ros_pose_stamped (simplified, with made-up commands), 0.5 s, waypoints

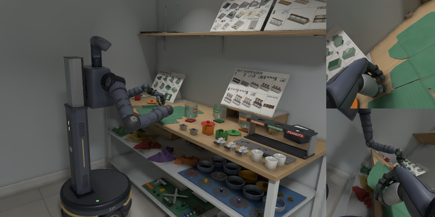R 353 -260 799, 10 49 -86, 19 84 50, 11, tips 15 33 125, 21 58 126, 4 59 126, -12 59 122, -28 61 109. L 679 54 800, 27 -5 -96, -94 18 -27, 11, tips 15 -33 125, 21 -58 126, 4 -59 126, -13 -59 122, -28 -61 109. Base. Camera -692 -1657 1354, 61 75 -26, 78 -62 2
right_pose: {position: {x: 0.3530, y: -0.2603, z: 0.7990}, orientation: {x: 0.104, y: 0.960, z: 0.259, w: 0.025}}
right_gripper: {position: 0.0109}
right_thumb: {thumb_x: 0.0151, thumb_y: 0.0326, thumb_z: 0.1246}
right_index: {index_x: 0.0210, index_y: 0.0585, index_z: 0.1259}
right_middle: {middle_x: 0.0041, middle_y: 0.0587, middle_z: 0.1256}
right_ring: {ring_x: -0.0125, ring_y: 0.0587, ring_z: 0.1219}
right_little: {little_x: -0.0277, little_y: 0.0612, little_z: 0.1091}
left_pose: {position: {x: 0.6792, y: 0.0545, z: 0.7995}, orientation: {x: -0.630, y: 0.765, z: -0.107, w: 0.087}}
left_gripper: {position: 0.0109}
left_thumb: {thumb_x: 0.0152, thumb_y: -0.0327, thumb_z: 0.1246}
left_index: {index_x: 0.0210, index_y: -0.0585, index_z: 0.1259}
left_middle: {middle_x: 0.0041, middle_y: -0.0587, middle_z: 0.1256}
left_ring: {ring_x: -0.0125, ring_y: -0.0589, ring_z: 0.1218}
left_little: {little_x: -0.0277, little_y: -0.0612, little_z: 0.1091}
base: {forward: 0.0000, left: 0.0000, turn_left: 0.000}

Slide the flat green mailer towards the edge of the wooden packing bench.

right_pose: {position: {x: 0.3533, y: -0.2594, z: 0.7919}, orientation: {x: 0.104, y: 0.960, z: 0.259, w: 0.026}}
right_gripper: {position: 0.0053}
right_thumb: {thumb_x: 0.0151, thumb_y: 0.0364, thumb_z: 0.1246}
right_index: {index_x: 0.0210, index_y: 0.0571, index_z: 0.1249}
right_middle: {middle_x: 0.0041, middle_y: 0.0566, middle_z: 0.1256}
right_ring: {ring_x: -0.0125, ring_y: 0.0570, ring_z: 0.1219}
right_little: {little_x: -0.0278, little_y: 0.0592, little_z: 0.1091}
left_pose: {position: {x: 0.6783, y: 0.0538, z: 0.7931}, orientation: {x: -0.629, y: 0.765, z: -0.108, w: 0.087}}
left_gripper: {position: 0.0049}
left_thumb: {thumb_x: 0.0151, thumb_y: -0.0368, thumb_z: 0.1249}
left_index: {index_x: 0.0210, index_y: -0.0571, index_z: 0.1249}
left_middle: {middle_x: 0.0041, middle_y: -0.0566, middle_z: 0.1256}
left_ring: {ring_x: -0.0125, ring_y: -0.0571, ring_z: 0.1219}
left_little: {little_x: -0.0277, little_y: -0.0592, little_z: 0.1091}
